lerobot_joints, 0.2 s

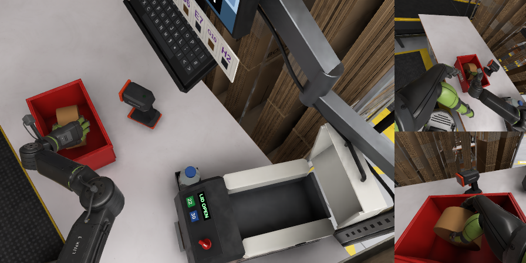R joints 82 8 -107 76 -152 77 -14, 649 -7 44, 63 35 -69, 48 -88 -2, 64, tips 16 5 125, 20 84 126, 4 84 125, -13 84 121, -27 84 109. L joints 81 57 -44 131 82 -89 125, 414 131 317, 15 -78 -61, -81 -45 38, 96, tips 15 12 123, 21 -106 124, 4 -106 125, -13 -107 122, -28 -104 102. Torso joints 382. Camera 156 -452 1153, 44 1 -90, 15 -99 7
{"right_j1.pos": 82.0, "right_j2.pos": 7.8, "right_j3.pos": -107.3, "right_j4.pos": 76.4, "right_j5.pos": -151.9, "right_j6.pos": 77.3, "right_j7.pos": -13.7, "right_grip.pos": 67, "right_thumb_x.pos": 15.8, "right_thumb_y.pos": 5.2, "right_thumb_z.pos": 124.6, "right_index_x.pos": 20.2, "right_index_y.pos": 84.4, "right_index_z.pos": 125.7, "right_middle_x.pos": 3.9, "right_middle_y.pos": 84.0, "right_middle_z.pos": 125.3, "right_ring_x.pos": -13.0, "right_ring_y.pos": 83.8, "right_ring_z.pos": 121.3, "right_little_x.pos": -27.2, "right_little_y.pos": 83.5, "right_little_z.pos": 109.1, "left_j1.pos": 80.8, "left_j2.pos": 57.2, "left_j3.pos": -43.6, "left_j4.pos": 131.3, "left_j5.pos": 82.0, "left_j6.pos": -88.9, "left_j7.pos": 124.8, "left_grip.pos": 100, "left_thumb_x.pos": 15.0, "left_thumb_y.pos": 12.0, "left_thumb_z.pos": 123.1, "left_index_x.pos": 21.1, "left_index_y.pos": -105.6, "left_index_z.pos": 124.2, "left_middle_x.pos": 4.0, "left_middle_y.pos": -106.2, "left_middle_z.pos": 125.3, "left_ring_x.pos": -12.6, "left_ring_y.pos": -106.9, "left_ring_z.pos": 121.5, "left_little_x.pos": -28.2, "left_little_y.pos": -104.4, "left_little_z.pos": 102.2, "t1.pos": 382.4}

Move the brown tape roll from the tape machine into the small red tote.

{"right_j1.pos": 81.9, "right_j2.pos": 7.8, "right_j3.pos": -107.2, "right_j4.pos": 76.2, "right_j5.pos": -152.0, "right_j6.pos": 77.1, "right_j7.pos": -13.6, "right_grip.pos": 51, "right_thumb_x.pos": 16.8, "right_thumb_y.pos": 22.2, "right_thumb_z.pos": 123.6, "right_index_x.pos": 20.2, "right_index_y.pos": 76.4, "right_index_z.pos": 124.7, "right_middle_x.pos": 3.9, "right_middle_y.pos": 80.0, "right_middle_z.pos": 124.3, "right_ring_x.pos": -13.0, "right_ring_y.pos": 81.8, "right_ring_z.pos": 121.3, "right_little_x.pos": -27.0, "right_little_y.pos": 82.3, "right_little_z.pos": 109.3, "left_j1.pos": 80.8, "left_j2.pos": 57.1, "left_j3.pos": -43.6, "left_j4.pos": 131.3, "left_j5.pos": 82.0, "left_j6.pos": -88.9, "left_j7.pos": 124.8, "left_grip.pos": 100, "left_thumb_x.pos": 15.0, "left_thumb_y.pos": 11.9, "left_thumb_z.pos": 123.1, "left_index_x.pos": 21.1, "left_index_y.pos": -105.6, "left_index_z.pos": 124.2, "left_middle_x.pos": 4.0, "left_middle_y.pos": -106.2, "left_middle_z.pos": 125.3, "left_ring_x.pos": -12.6, "left_ring_y.pos": -106.9, "left_ring_z.pos": 121.5, "left_little_x.pos": -28.2, "left_little_y.pos": -104.4, "left_little_z.pos": 102.2, "t1.pos": 382.5}
